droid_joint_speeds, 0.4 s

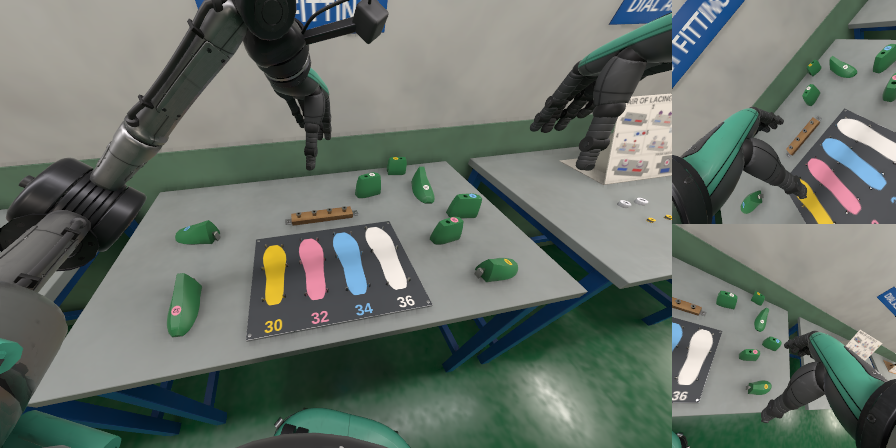R joints -8 130 35 114 106 -61 47, 468 -225 1222, 0 0 -100, 100 0 0, 96, tips 15 -12 123, 21 106 124, 4 106 125, -13 107 122, -28 104 102. L joints 79 37 -46 113 55 -109 56, 488 124 1176, 0 -2 -100, -100 -3 0, 96, tips 15 12 123, 21 -106 124, 4 -106 125, -13 -107 122, -28 -104 102. Torso joints 295. Base. Camera 115 16 1355, 70 15 -69, 19 -98 -1

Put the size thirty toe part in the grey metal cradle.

[0.01, 0.00, 0.00, 0.00, 0.01, -0.01, -0.01, 0.00, 0.000, 0.000, 0.000, 0.000, 0.000, 0.000, 0.000, 0.000, 0.000, 0.000, 0.000, 0.000, 0.000, 0.000, 0.000, -0.48, 0.03, 0.39, 0.10, -0.28, -0.02, 0.18, 0.00, 0.000, 0.000, 0.000, 0.000, 0.000, 0.000, 0.000, 0.000, 0.000, 0.000, 0.000, 0.000, 0.000, 0.000, 0.000, -0.003, 0.000, 0.000, 0.000]
